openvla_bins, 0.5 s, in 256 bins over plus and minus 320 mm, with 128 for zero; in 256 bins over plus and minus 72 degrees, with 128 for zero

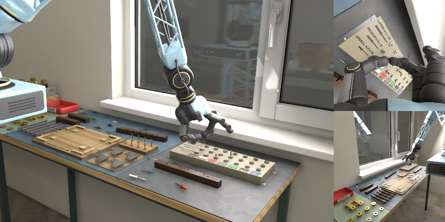R 128 94 1234, 34 75 56, 87 -48 12, 0, tips 0 -14 158, 30 96 176, 0 9 160, -30 94 176. Camera 509, 2 -96 -27

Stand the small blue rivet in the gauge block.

159 131 105 152 182 141 0 128 128 128 128 128 128 128 128 128 128 128 128
